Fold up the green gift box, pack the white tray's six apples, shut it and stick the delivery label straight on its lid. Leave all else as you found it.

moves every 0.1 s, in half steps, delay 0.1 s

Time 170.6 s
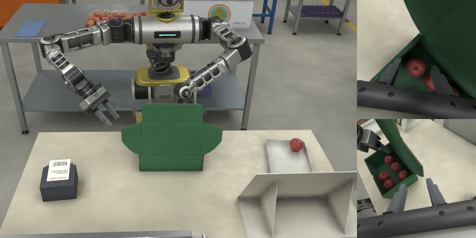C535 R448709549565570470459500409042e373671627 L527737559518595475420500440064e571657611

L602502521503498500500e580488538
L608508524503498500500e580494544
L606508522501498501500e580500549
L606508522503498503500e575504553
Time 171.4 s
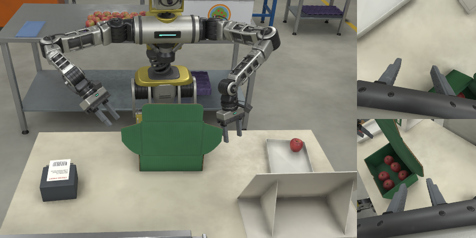C535 R448710549565570470459500409042e373672627 L570739568517596478421500438064e603656633

L608506521501498501503
L606506522501498501500
L606508522503498500500
L606508522503498500500
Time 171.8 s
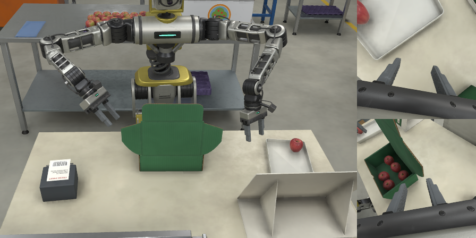C535 R448709549565570470459500409042e373671627 L596740573516597480422500437067e612660646

L606506522501498501500
L606506522501498501500
L606506522501498501500
L606506522501498501500
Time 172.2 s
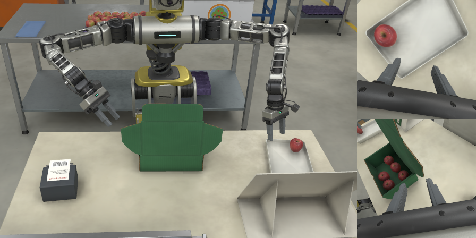C535 R448709549565570470459500409042e373671627 L617742578515597481423500436067e617663656

L597506520503498500500
L576504515
L549504510
L522500504
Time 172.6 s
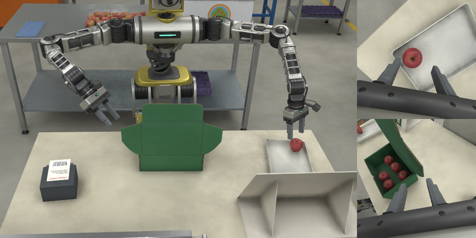C535 R448709549565570470459500409042e373671627 L636743582515597483424500435067e618665658

L506500500
hold
hold
L499520496
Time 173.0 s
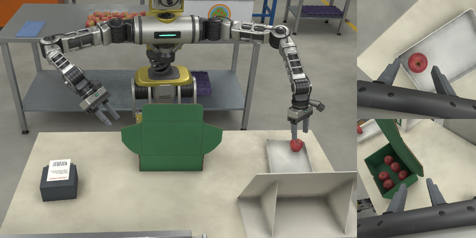C535 R448709549565570470459500409042e373671627 L637743582515597483424500435067e618665658

L499540490499500499500
L499556490
L500560494
L500556500
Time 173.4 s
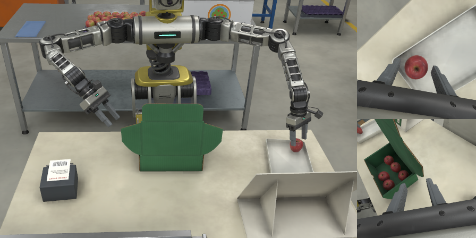C535 R448709549565570470459500409042e373671627 L637754580516597482424500435067e616669654

L500544500
L500524500
hold
hold
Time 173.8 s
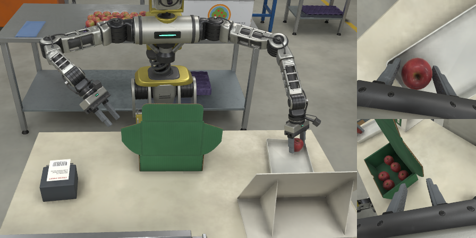C535 R448709549565570470459500409042e373671627 L637760580516597482424500435067e615672652

L500500500499500499494
hold
L500500500500500500494
hold
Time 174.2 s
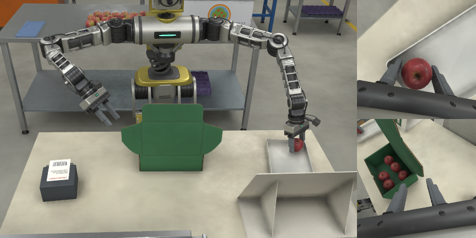C535 R448709549565570470459500409042e373671627 L637760580516597482424500435055e615672652

L500500500500500500494
L500500500
L500500500500500500494
hold
L500500500500500500494
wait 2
L500474500
L500444500e508470517
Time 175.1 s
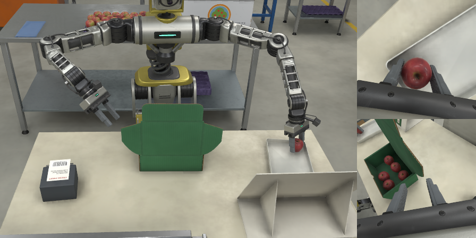C535 R448709549565570470459500409042e373671627 L637760580516597482424500435053e615671653

L497416500
L490404501
L462414499501500501500
L429434496503500503500
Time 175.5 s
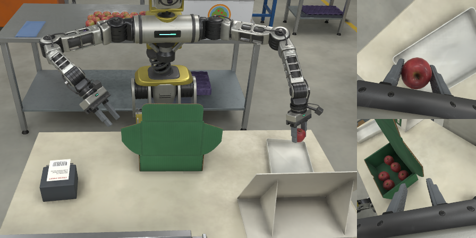C535 R448710549565570470459500409042e373671627 L635741580516597481424500435053e618664658

L407464495
L395488495503502503500e494484484
L391498493503502503500
L390500494503502503500
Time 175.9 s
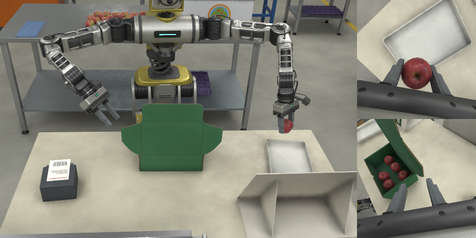C535 R448710549565570470459500409042e373671627 L615735579514598483423500436053e617661656

L388500493503502503500
L390500494503502503500
L390500494504502504500e474490448
L390500494e471486448
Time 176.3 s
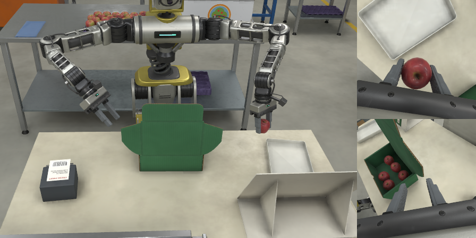C535 R448709549565570470459500409042e373671627 L591735578512598485423500437053e613659647

L390498494503502503500e466488444
L390500494504502502500
L390500494503502503500
L390500494503502503500
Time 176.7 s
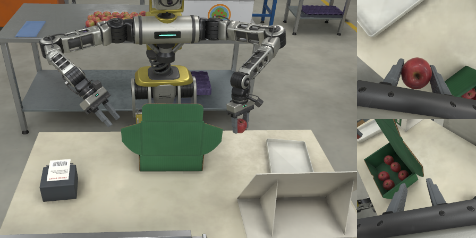C535 R448710549565570470459500409042e373671627 L566735577511599487422501438053e604658634

L391498496503502503500e442492439
L390498494503502503500
L391498493503502503500
L393502495503502503500
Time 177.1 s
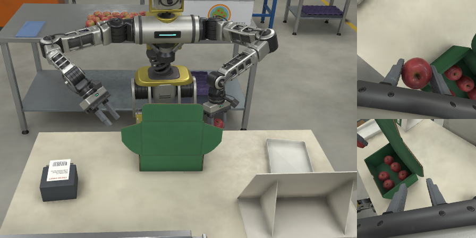C535 R448709549565570470459500409042e373671627 L542735576509599489421500439053e590657621

L395504495503502503500
L404512495e428508460
L435540497e443520470
L469572498500502503500e468538483
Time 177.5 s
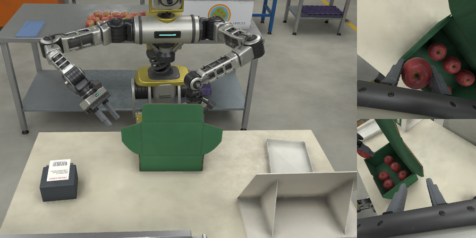C535 R448710549565570470459500409042e373671627 L521737575507599491420500440053e575660613

L493590498
L500590497
L500572500
L500548500
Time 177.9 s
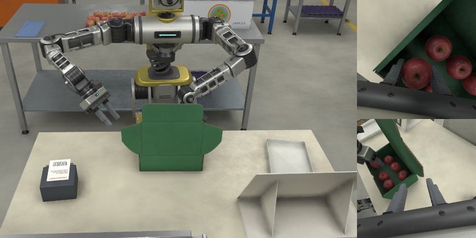C535 R448709549565570470459500409042e373671627 L519757575506599491420500440053e572671611

L501522501
L503506500
hold
L500500500
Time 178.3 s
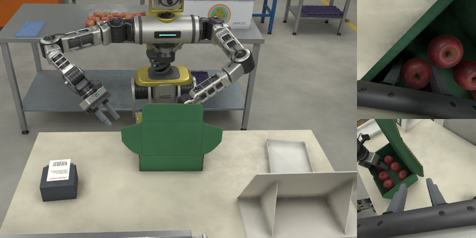C535 R448709549565570470459500409042e373671627 L519760575506599491420500440053e572673611

L500500500501500499510
L500500500500500500509
L499500501500500500500
hold
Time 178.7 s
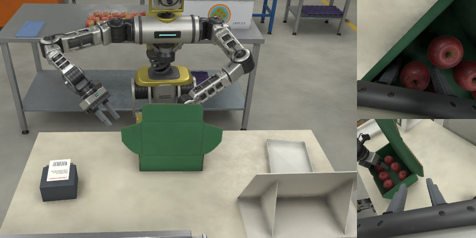C535 R448710549565570470459500409042e373671627 L519760575506599491420500440062e572673611

L500496500
L500474500
L500448500e510462502
L500420500
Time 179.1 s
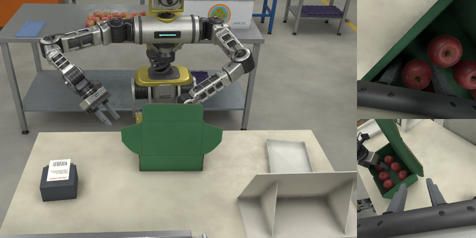C535 R448709549565570470459500409042e373671627 L519754575506599491420500440062e573669611

L500404500
L506414497497506500500
L513432494493514501497
L520454493489522502500
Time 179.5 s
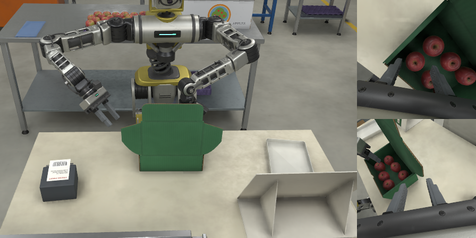C535 R448710549565570470459500409042e373671627 L520738574506599489418499443061e577659613

L526470490486530502500e536476522
L530478489484532501500
L529478487483532502500
L527478489483534502500
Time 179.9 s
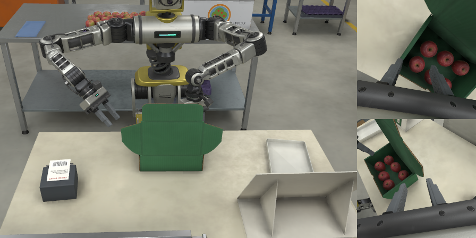C535 R448710549565570470459500409042e373671627 L525731572501597477408492462059e586656619

L529478490483534502496
L529478490483532502500
L526478490483532502500
L526478490483532502500
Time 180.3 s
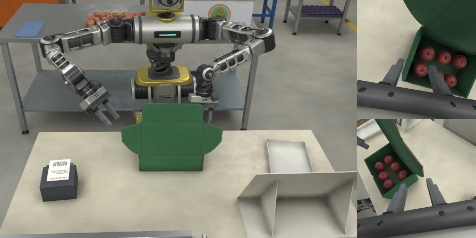C535 R448709549565570470459500409042e373671627 L531726570492594466402487488055e596655626

L527478489483532502497
L527476491483534502500
L527476491484534501500e533498540
L527478491484532501500e531498540
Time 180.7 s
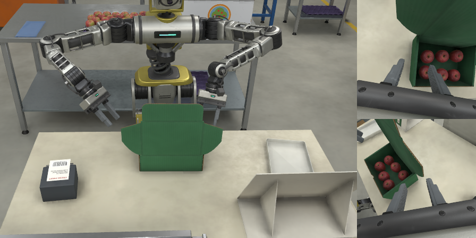C535 R448709549565570470459500409042e373671627 L537721568481588457402486515052e604655635

L526478490483532502497
L526476493484534503500
L526476493484534503500
L526478493483532502500
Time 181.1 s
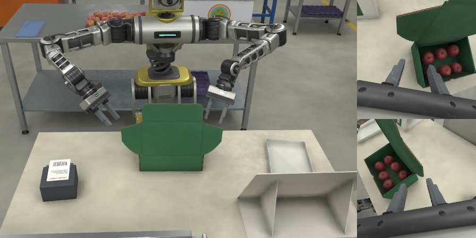C535 R448709549565570470459500409042e373671627 L543716566468582453409488540049e610657644

L527476491483532502497
L527476491483534502500
L526476493483534502500
L526478493483534502500
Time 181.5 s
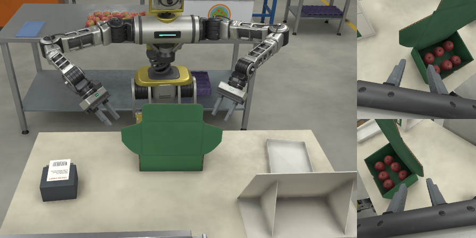C535 R448709549565570470459500409042e373671627 L550710564453575453424493565046e614660650

L526482490484534501500
L524492473487534501500
L519500456490534501497
L513508448494530500500e473510446
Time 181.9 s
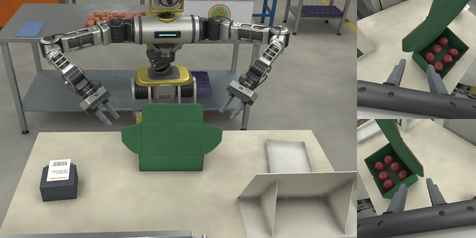C535 R448709549565570470459500409042e373671627 L554708560443570458440499580046e613665648

L507512454497522500500
L501508472497512500500
L500504492
hold
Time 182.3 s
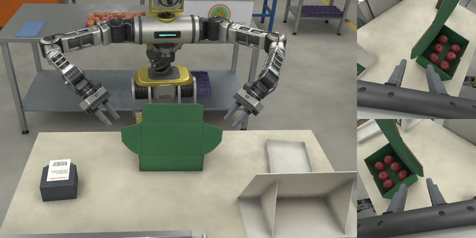C535 R448710549565570470459500409042e373671627 L555710552437569465452500588043e609666641

hold
hold
hold
R512514486500498500504 L488514492500500500504
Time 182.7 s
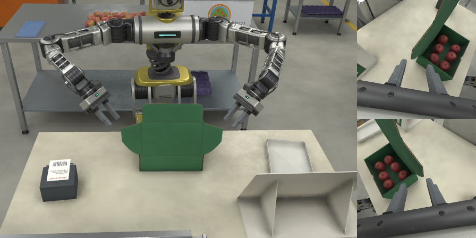C535 R448709549565570470459500409042e373671627 L556709552437569465452501587043e609666641

R523528471497496500500 L474530483499500499503
R534542466 L463544477
R540546472500498500488 L457546479500500500488
R542542487 L460540488
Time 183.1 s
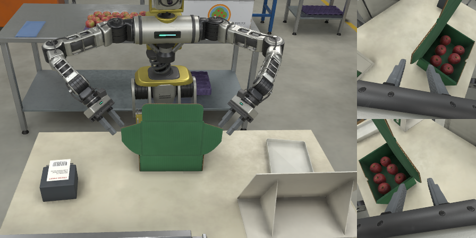C535 R455717543566569471461499408046e379675620 L548717548437569465452501588034e605669635

R537534502500500500470 L465532500500500500482
R526520517 L474520516
R516510526e494492505 L479510524
R507502520e493490507 L489504518
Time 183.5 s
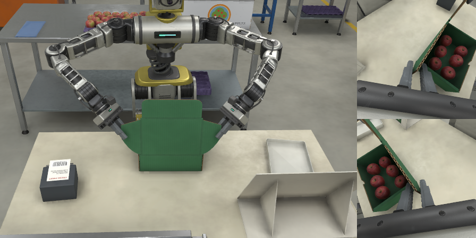C535 R460723546566569471461499408016e380676618 L542722550437569464452501588016e605671635

hold
L499500501
R500500500500500500484 L499500501500500500484
hold
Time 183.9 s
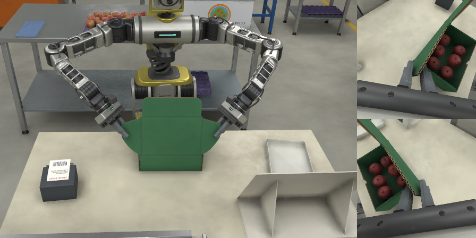C535 R461722547566569471461499408016e380676619 L542723551437569464452501588010e605671635

hold
hold
R494502497500504500500 L507504499500496500500
R496502498500512500500 L504504502500490500500
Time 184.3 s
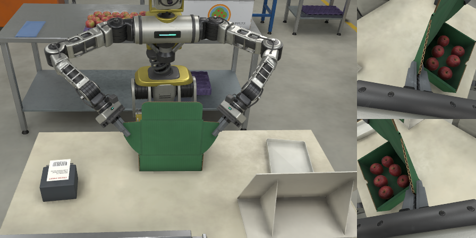C535 R462722547567569472462499408002e380676619 L541722551437569464452502588002e605671635

R500504503500522500500 L501504504500480500500e511482512
R503504506499532501500 L497506508499470501500
R505504512497536500500 L495506512497464500500
R505504512500534500500 L494506511499464501500
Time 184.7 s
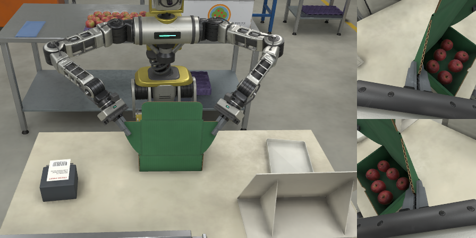C535 R463722549560568457444497417002e378674621 L540722553445568452436503577002e608665638

R505504512500532500500 L494506511500468500500
R507504510500530500500 L494506511500470500500e497474500
R507504510501530499500 L492508512500470500500e503506503
R508504512501532499500 L492508512501468501500e504530502
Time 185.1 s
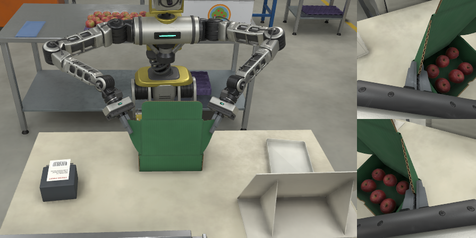C535 R465723552550567444427497432002e378676621 L538722556457566439420504560002e608661639

R509506510500536500500 L491508511501466501500
R511506509499538499500 L488508511500464500500
R512506508499538499500 L487508509499462501500
R514506506500538497500 L485508508500460503500
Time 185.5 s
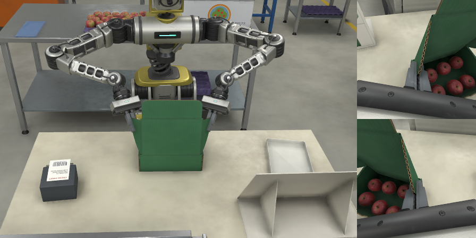C535 R467723554534564431411497454002e382680618 L535723558473564428407503537002e607669637

R515506508500540497500 L485508508500462503500
R515506508497538497500 L485510508497462503500
R515508508493536495500e550528469 L485512508493464504500
R514512509490534495500e552528471 L484514509490464504500
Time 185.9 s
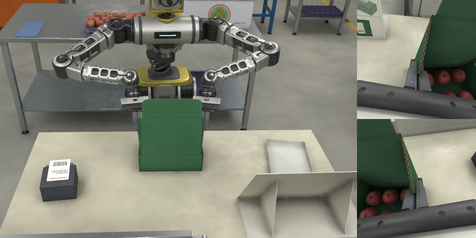C535 R470724556515560422402499480002e391687611 L531723560493560420400502510002e600675630

R515514511488534495500 L485518511486466505500
R514516512482530495500 L487520512481470503500
R508522515476518495500 L491526514474482502500
R502528517470506497500 L496530517470494500500e484542501
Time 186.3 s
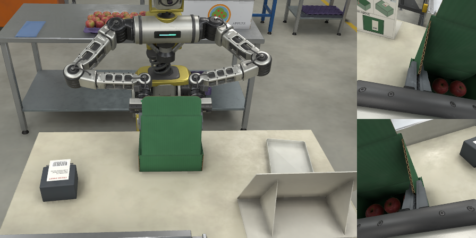C535 R473726559500546411400502501002e401696608 L529726563509545411401498489002e592685625

R499530517467502500500 L499532517469498498500e490540507
R501530516467500500500 L501534516468498497500e485546508
R499532514467500500500 L501534513468500497500e484546509
R501532513469500498500 L501534513469500498500e481544509
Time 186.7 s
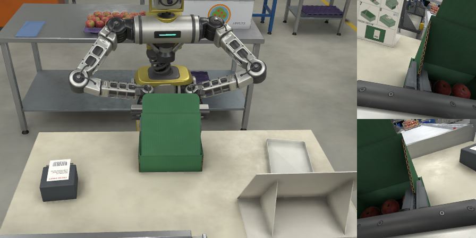C535 R473732563500519402400504501002e403704611 L528732566510519402401497490002e590695627

R501528510475500499500 L501530510475500499500e481536506
R501520507483500499500 L500522508483500499500
R500512506493500501500 L500514506492500500500
hold
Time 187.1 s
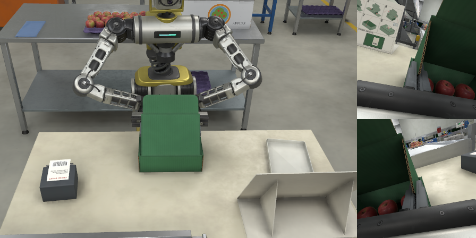C535 R473736565500502400400505500002e406709613 L528736568509502400401496490002e586701628

R501504501 L500506503
hold
L501506501503500500522
hold
hold
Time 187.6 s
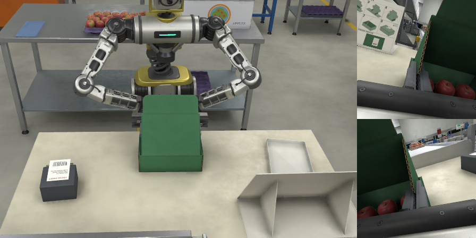C535 R473736565500502400400505500002e406709613 L528736568509503400401496491024e586701628

hold
L501500501
L499498520
L498498545500500497500
